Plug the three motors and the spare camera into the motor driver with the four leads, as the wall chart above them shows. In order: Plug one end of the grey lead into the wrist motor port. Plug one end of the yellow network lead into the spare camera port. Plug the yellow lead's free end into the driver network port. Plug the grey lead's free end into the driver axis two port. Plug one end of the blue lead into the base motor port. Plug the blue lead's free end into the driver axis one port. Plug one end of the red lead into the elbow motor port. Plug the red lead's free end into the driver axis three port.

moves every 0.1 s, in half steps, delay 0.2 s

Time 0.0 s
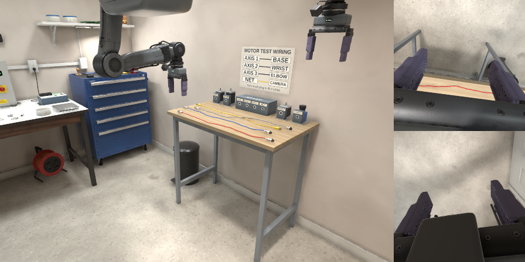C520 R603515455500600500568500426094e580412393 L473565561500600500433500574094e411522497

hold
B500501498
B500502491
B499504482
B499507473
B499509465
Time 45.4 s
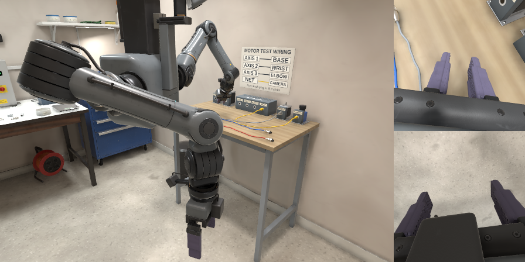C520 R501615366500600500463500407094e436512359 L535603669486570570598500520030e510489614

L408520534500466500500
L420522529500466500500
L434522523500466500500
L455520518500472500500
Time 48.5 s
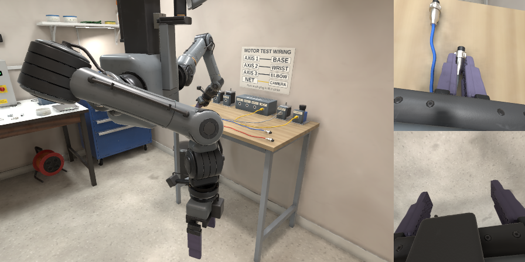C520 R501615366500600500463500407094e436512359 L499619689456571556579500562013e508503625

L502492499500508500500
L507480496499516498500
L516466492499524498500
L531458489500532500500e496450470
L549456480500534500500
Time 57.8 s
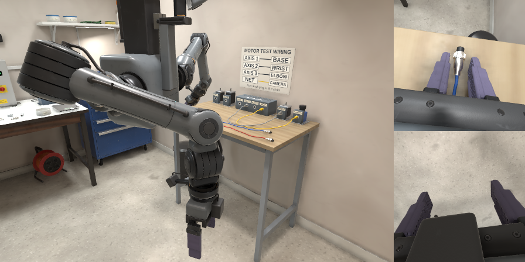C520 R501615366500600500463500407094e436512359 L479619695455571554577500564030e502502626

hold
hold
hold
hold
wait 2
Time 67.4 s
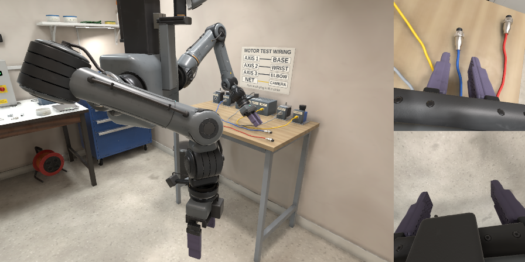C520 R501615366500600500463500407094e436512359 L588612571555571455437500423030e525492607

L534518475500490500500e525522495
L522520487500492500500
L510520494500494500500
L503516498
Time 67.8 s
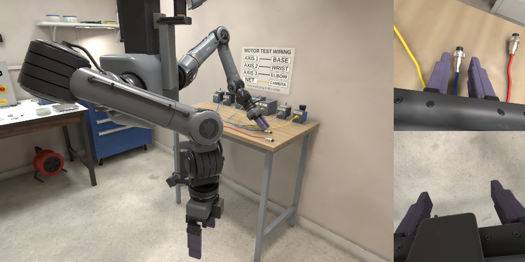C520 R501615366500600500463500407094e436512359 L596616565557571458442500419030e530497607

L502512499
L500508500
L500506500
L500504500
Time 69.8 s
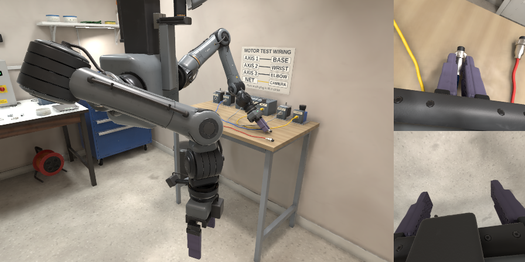C520 R501615366500600500463500407094e435512359 L596616567560571464449500414013e528495607

L468462582500472500500e436462517
L464468592500472500500e437466515
L463474594501470502500e434474518
L464478596501470502500e441478514
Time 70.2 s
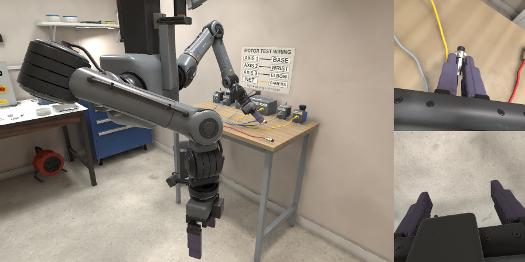C520 R501615366500600500463500407094e435512359 L590607583567571478468500405013e515486609

L463482597500472500500e457478502
L465486598500472500500
L466488599500470500500
L466490599501470502500
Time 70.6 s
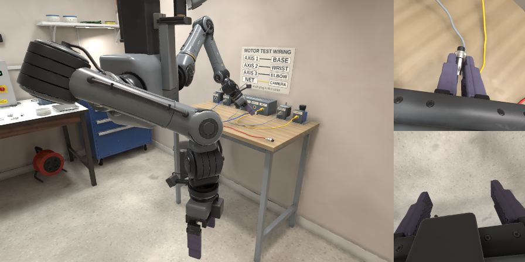C520 R501615366500600500463500407094e435512359 L581602605570571493490500400013e505481610

L466492599501470502500
L469494600500472500500
L470498602500472500500e493502504
L471502604501470502500
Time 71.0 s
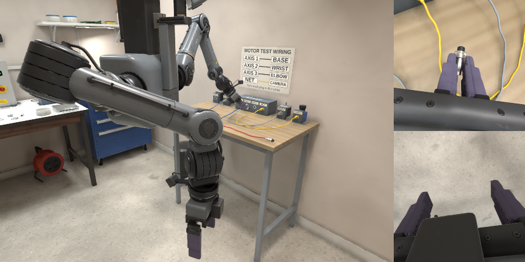C520 R501615366500600500463500407094e436512359 L574600627569572509513499401013e500480611

L474504604503470501500
L477506602502470499500
L482512602500470500500
L490520604500472500500
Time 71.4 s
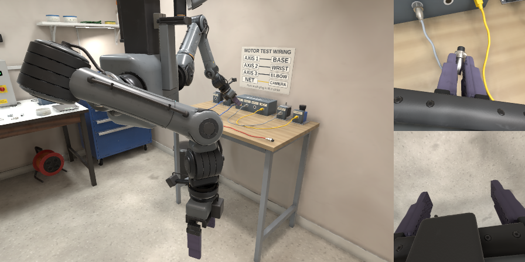C520 R501615366500600500463500407094e436512359 L568601650565572524535500406013e499482613

L499524599501472502500
L509528581501470502500
L516530562500470500500
L520526542500476500500
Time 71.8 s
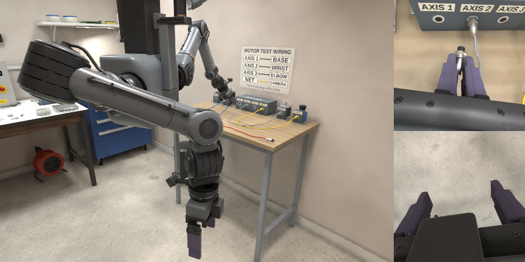C520 R501615366500600500463500407094e436512359 L566605672558572537554500416013e502490619

L518518526501484502500
L512510512501492502500
L504504502
hold
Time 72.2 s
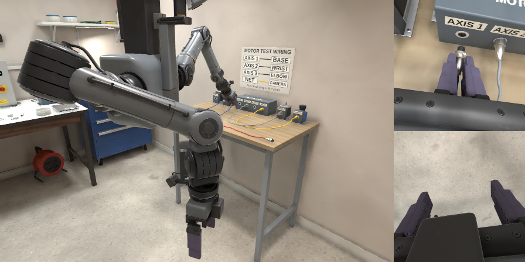C520 R501615366500600500463500407094e436512359 L570610680551573546567500426013e505495621

hold
L506498506
L512496512
L513498511
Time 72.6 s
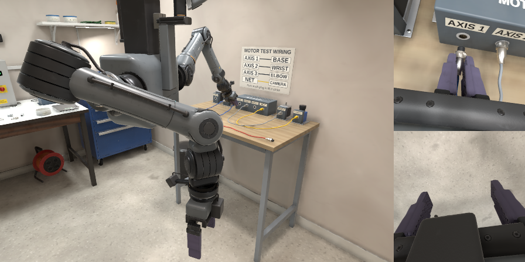C520 R501615366500600500463500407094e436512359 L571610681551573546567500426013e505495622

L512500509
L510500508
L510498508
L511498510501500497500
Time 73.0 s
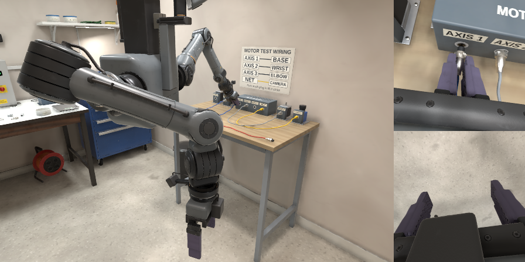C520 R501615366500600500463500407094e436512359 L573610683551573546567500426013e506497622

L512496512
L515494514
L519492516503500498500
L520490518
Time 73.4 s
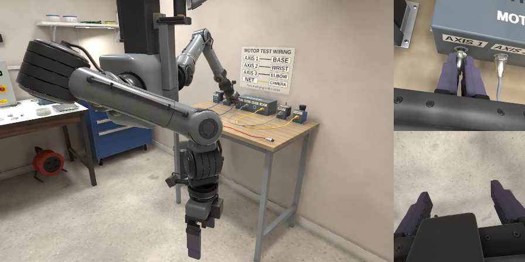C520 R501614366500600500463500407094e436512359 L574610684551573546567499426013e506498623

L521490520
L517490518504500495500
hold
hold
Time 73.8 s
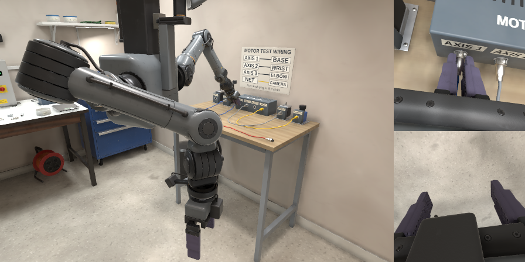C520 R501614366500600500463500407094e436512359 L575610685551573546567500426013e506498623

L511494510504500495511
L503500505504500495517
L502500503
hold
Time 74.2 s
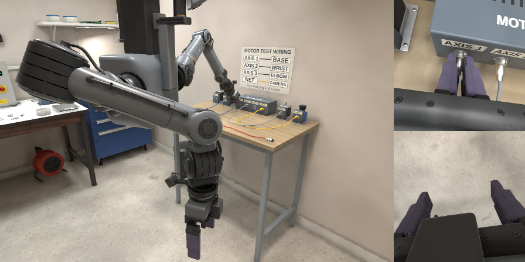C520 R501615366500600500463500407094e436512359 L575610685552572546567500426019e506498623

L498502497
hold
hold
hold
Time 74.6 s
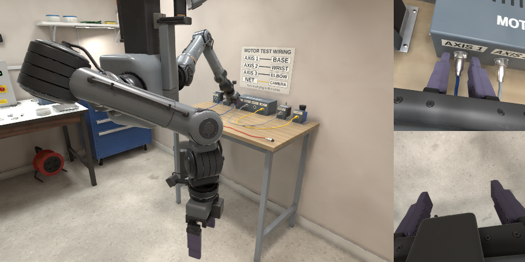C520 R501615366500600500463500407094e436512359 L575610685552571547567500426030e506499623

hold
L493490497500492500500
L487476494500482500500e501474483
L474466488500472500500
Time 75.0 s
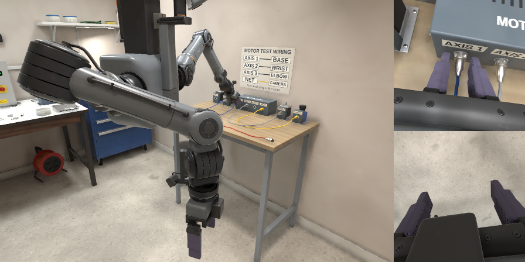C520 R501615366500600500463500407094e436512359 L575609685551571548569500427030e506498623

L457464484500466500500
L436468478500462500500
L418476477500462500500
L407484477501462502500
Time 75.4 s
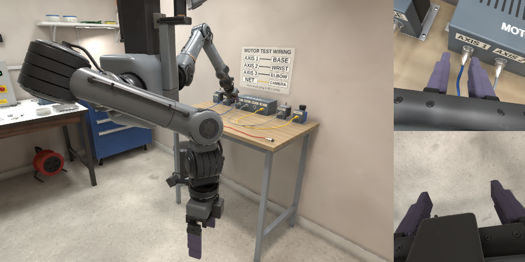C520 R501615366500600500463500407094e436512359 L565602681538571559584499446030e504489617

L403492479501460502500
L404498480500462500500
L402502480498462501500
L402504480498460501500e502488487
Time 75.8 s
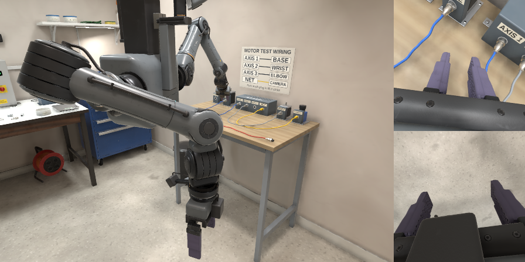C520 R501615366500600500463500407094e436512359 L545600676520571568596499472030e500482613

L404506480500462500500
L402510480501462502500
L402510480499462503500
L402512480498460501500
